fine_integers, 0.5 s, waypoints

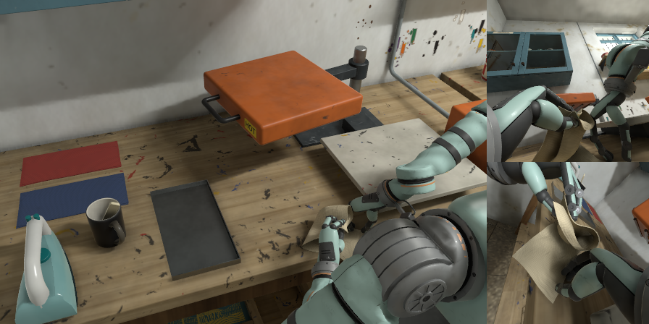R 390 46 14, -1 0 -100, 63 78 0, 15, tips 13 26 104, 18 55 105, 4 54 105. L 356 122 81, 67 -69 -27, -51 -17 -84, 0, tips 13 -32 105, 18 -44 106, 3 -44 106. Camera -271 556 832, 75 -24 -61, -32 -95 -1
38976,4559,1386,-10478,-29541,29,1530,1297,2649,10395,1785,5468,10459,361,5410,10501,35630,12185,8080,-14219,19117,-17919,0,1268,-3223,10535,1834,-4428,10615,335,-4405,10568

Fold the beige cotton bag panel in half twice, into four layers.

38880,3496,3962,-10654,-29487,-4,2409,1291,2107,10408,1786,5716,10562,361,5760,10501,35653,12179,8051,-14250,19149,-17957,0,1359,-4436,10139,1719,-3587,10308,361,-3990,10391
